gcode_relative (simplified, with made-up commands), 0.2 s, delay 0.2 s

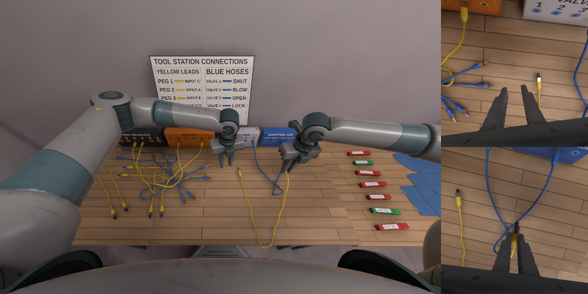R 457 -285 117, 0 1 -100, 8 -100 -1, 12. L 500 -27 96, -1 1 -100, 25 -97 -1, 29. Base. Head 0 52. Camera 132 -3 702, 61 0 -79, 0 -100 0

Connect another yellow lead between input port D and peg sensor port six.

T1 G91 G1 X-1.1 Y-2.9 Z0.2 A0.0 B0.0 C-0.3 S0.0
T2 G91 G1 X-0.5 Y-4.7 Z-0.3
